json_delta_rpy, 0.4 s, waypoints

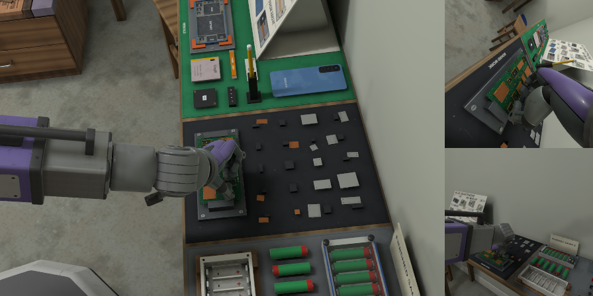R 655 -50 26, 42 -19 -89, 24 97 -9, 6, tips 18 30 104, 18 66 105, 7 36 86, -9 31 78, -18 32 70. Base. Camera 553 -608 908, 10 58 -81, 95 -30 -10

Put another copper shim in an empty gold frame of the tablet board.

{"arm": {"position": {"x": 10.6, "y": 3.3, "z": 11.1}, "rotation": {"roll": 0.5, "pitch": -1.5, "yaw": 0.0}, "grip": 0.00, "thumb": {"thumb_x": 0.5, "thumb_y": 7.5, "thumb_z": -2.5}, "index": {"index_x": 1.5, "index_y": -7.3, "index_z": -3.4}, "middle": {"middle_x": 0.0, "middle_y": -1.0, "middle_z": -2.5}, "ring": {"ring_x": 0.5, "ring_y": -0.5, "ring_z": -3.0}, "little": {"little_x": 1.0, "little_y": -0.5, "little_z": -1.5}}, "base": {"forward": 0.2, "left": 0.0, "turn_left": 0.0}}
